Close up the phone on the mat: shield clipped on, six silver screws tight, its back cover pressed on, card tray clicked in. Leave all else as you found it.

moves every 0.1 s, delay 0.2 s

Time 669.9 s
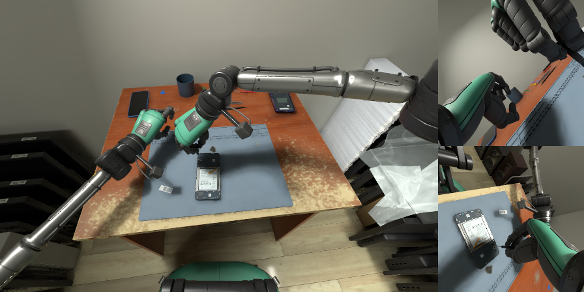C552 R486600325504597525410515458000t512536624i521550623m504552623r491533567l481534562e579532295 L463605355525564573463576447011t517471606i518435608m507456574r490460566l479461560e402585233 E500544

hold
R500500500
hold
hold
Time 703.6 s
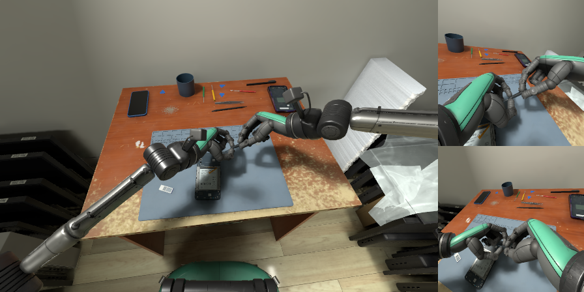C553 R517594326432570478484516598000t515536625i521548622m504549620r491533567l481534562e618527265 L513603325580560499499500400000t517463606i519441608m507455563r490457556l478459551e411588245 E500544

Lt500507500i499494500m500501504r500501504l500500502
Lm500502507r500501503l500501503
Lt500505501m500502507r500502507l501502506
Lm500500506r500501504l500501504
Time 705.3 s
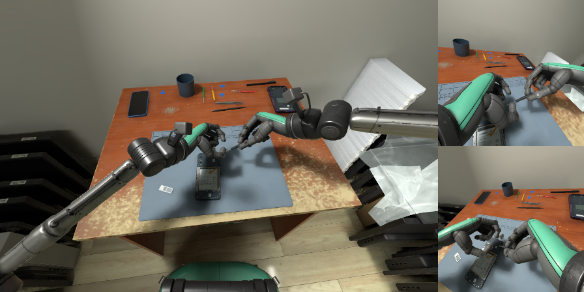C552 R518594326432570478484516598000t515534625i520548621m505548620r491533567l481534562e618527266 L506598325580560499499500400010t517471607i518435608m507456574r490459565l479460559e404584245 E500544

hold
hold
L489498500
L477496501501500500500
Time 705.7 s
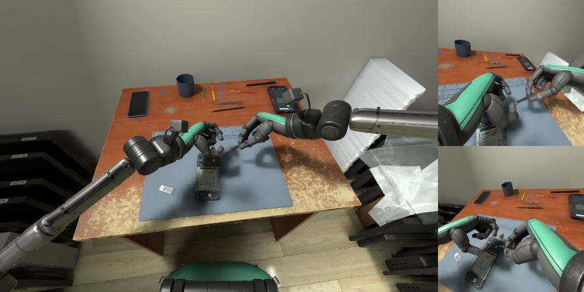C552 R518594326432570478484516598000t515534625i520548621m505548620r491533567l481534562e618527266 L505597325580560499499500400010t517471607i518435608m507456574r490459565l479460559e403584245 E500544

L466495504505500503500
L464496508510500507500
R496498500498502496500 L468498514515500512500
R491496500496505491500 L474500517519500515500
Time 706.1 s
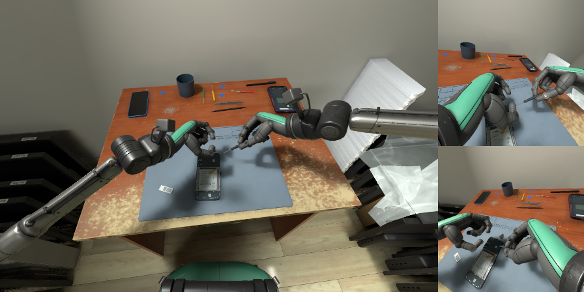C552 R517594326432570478484516598000t515534625i520548621m505548620r491533567l481534562e618527266 L494596327577564503499507400010t517471607i518435608m507456574r490459565l479460559e395577242 E500544

R485494501495509485500 L478502519521500516500
R481493502494512480500 L478503519522500517500
R478491503493513477500e465480537 L478503519522501517500
R477491503492514477500e455475540 L478504519522501517500
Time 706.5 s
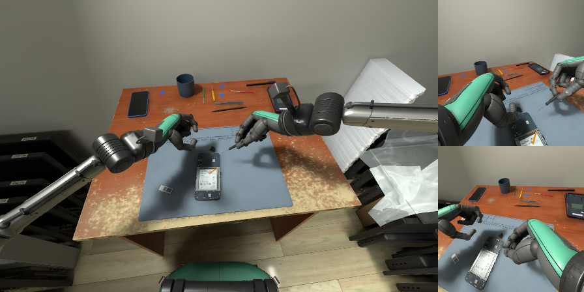C552 R514593326441578479495523597000t515534625i520548621m505548620r491533567l481534562e612524273 L485597334564574520495530405010t517471607i518435608m507456574r490459565l479460559e392575240 E500544

R478492502492514477500 L478504519522500516500
R478493502492513477500 L478505519522500516500
R478492502493513477500 L479504519522500516500
R478493501493511478500 L479505519522500516500
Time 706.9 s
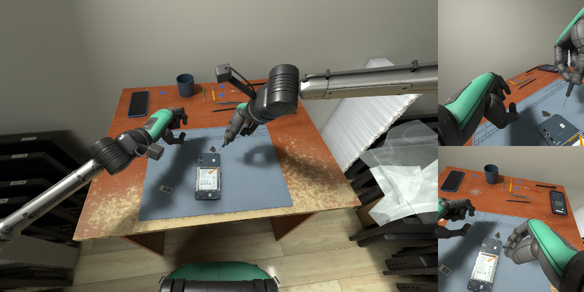C552 R506591327464591479522530593000t515534625i520548621m505548620r491533567l481534562e593515288 L475599342547577543484555418010t517471607i518435608m507456574r490459565l479460559e393576238 E500544

R480495501495501481500 L479506519521500516500
R482498501497487486500 L480508518520500515500
R484501500499470492500e483496503 L486512513515500511500
R486504499500457497500e499499500 L492514507509500507500
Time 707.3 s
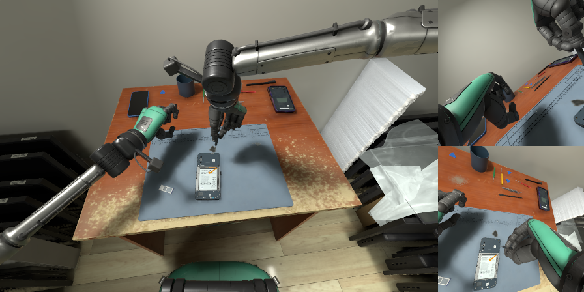C553 R498588328492596473535528589000t515534625i520548621m505548620r491533567l481534562e572511295 L465601352529568568467573440010t517471607i518435608m507456574r490459565l479460559e398582234 E500544

R488504499501450500500e508504499 L497509503504500503500
R489506498501449500500e511507499
R488504497500449501500e510507499 L500499500
R488505496500449500500
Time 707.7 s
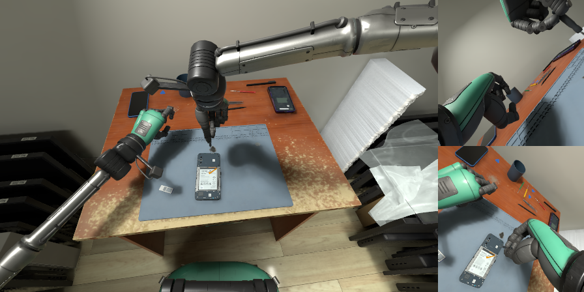C552 R494590328510596474484528595000t515534625i520548621m505548620r491533567l481534562e573512295 L463605354525564573463576447010t517471607i518435608m507456574r490459565l479460559e403586232 E500544

R489505495500449501500
R491504496501449501500
R492505495500449501500e501516502
R492504495500448500500e495516503
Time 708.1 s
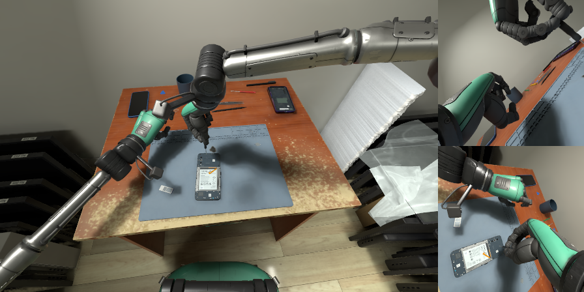C552 R490592327525596486426528561000t515534625i520548621m505548620r491533567l481534562e575518296 L462605354525564573463576446010t517471607i518435608m507456574r490459565l479460559e403586232 E500544

R492505495500448500500e493518503
R494504495501448501500e491520503
R495505495500449501500e487519503
R497504496500449500500e483516503
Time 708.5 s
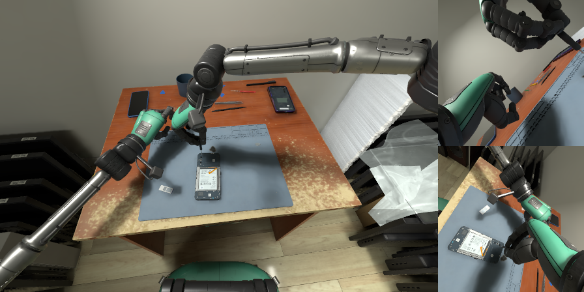C552 R487594326528596506404528498000t515534625i520548621m505548620r491533567l481534562e572525297 L462605354525564573463576446010t517471607i518435608m507456574r490459565l479460559e403586232 E500544

R500503497500448500500e482513503
R503501497501448500500
R504499498501448500500
R505500499500450500500e481503501
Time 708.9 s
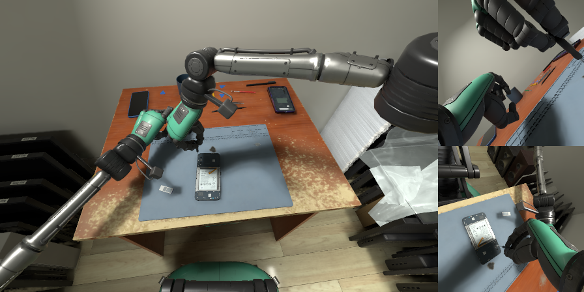C552 R486596325517596522429527436000t515534625i520548621m505548620r491533567l481534562e566530298 L462605354525564573463576446010t517471607i518435608m507456574r490459565l479460559e403586232 E500544

R504500500500459500500e483500501
R503500500500470500500e488499501
R501501500
R500502500500497500500
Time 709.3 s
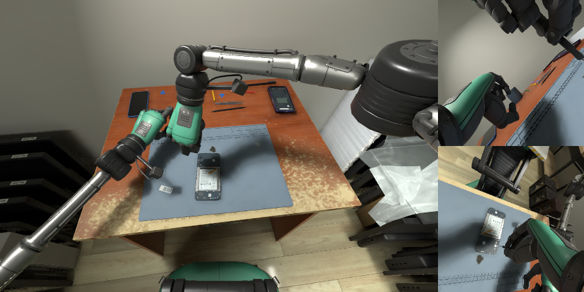C552 R487595325500596528480527406000t515534625i520548621m505548620r491533567l481534562e560531298 L462605354525564573463576446010t517471607i518435608m507456574r490459565l479460559e403586232 E500544

R500502501500505500500
R500502500500507500500
hold
R499500499500502500500
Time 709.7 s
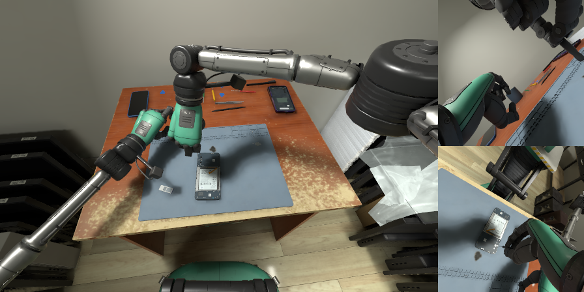C553 R487596325499596528484527405000t515534625i520548621m505548620r491533567l481534562e560531298 L463605354525564573463576446010t517471607i518435608m507456574r490459565l479460559e403586232 E500544

hold
hold
hold
R500502501500501499500
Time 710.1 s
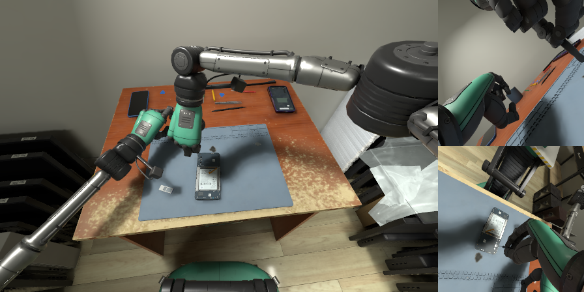C553 R487596325500596528481527406000t515534625i520548621m505548620r491533567l481534562e560532298 L462605354525564573463576446010t517471607i518435608m507456574r490459565l479460559e403586232 E500544

R500504501500502499500
R499506501500503499500
R499505500500504499500
R500503499500504500500
R500502499500504500500
